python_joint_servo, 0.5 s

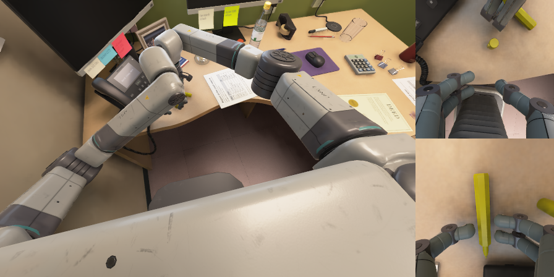R joints 83 7 -84 48 -105 82 72, 649 0 12, 1 0 -100, -86 52 -1, 24, tips 0 -21 128, 12 20 130, -12 20 130. L joints 50 18 -59 117 40 -115 167, 500 31 85, 17 0 -99, 9 -100 2, 29, tips 0 24 146, 12 -23 147, -12 -23 147. Torso joints 228. Head -13 59. Camera 140 -15 579, 37 -12 -92, -22 -97 3
right.servo_j([1.451, 0.121, -1.469, 0.839, -1.825, 1.438, 1.265])
right.gripper.move(0.024)
right.move_thumb(0.000, -0.021, 0.128)
right.move_index(0.012, 0.020, 0.130)
right.move_middle(-0.012, 0.020, 0.130)
left.servo_j([0.872, 0.308, -1.028, 2.049, 0.691, -2.000, 2.914])
left.gripper.move(0.029)
left.move_thumb(0.000, 0.024, 0.146)
left.move_index(0.012, -0.023, 0.147)
left.move_middle(-0.012, -0.023, 0.147)
torso.move(0.228)
head.move(-0.227, 1.028)

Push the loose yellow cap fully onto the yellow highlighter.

right.servo_j([1.435, 0.113, -1.475, 0.823, -1.831, 1.420, 1.259])
right.gripper.move(0.017)
right.move_thumb(0.000, -0.017, 0.129)
right.move_index(0.012, 0.015, 0.131)
right.move_middle(-0.012, 0.015, 0.131)
left.move_thumb(0.000, 0.023, 0.145)
